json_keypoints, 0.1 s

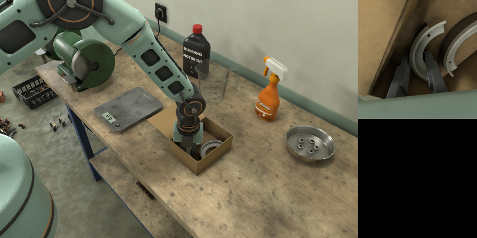R 250 -546 2, 0 0 -100, -3 -100 0, 24. Camera -323 -549 704, 73 4 -69, 5 -100 -1
{"arm": {"points": [249.5, -546.6, 122.2, 250.3, -524.1, 2.3, 249.0, -568.1, 2.1]}}

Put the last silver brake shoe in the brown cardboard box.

{"arm": {"points": [249.6, -546.2, 122.4, 250.7, -518.6, 2.4, 249.0, -573.2, 2.3]}}
